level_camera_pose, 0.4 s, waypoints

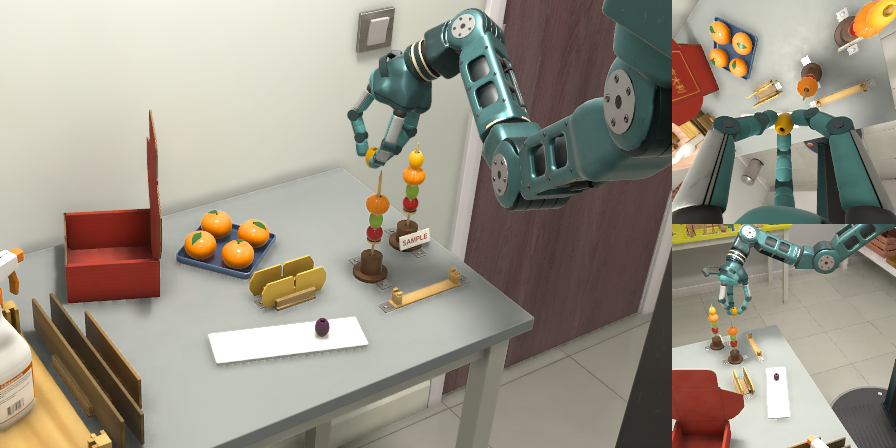R 119 812 1487, -26 96 -3, 87 22 -44, 19, tips 0 -18 152, 16 9 152, -15 9 152. Camera 1047, 4 54 84, 100 -7 0
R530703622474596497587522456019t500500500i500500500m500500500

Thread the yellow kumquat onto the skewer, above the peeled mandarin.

R533704626474596497587523457004t500508496i490494495m510494495
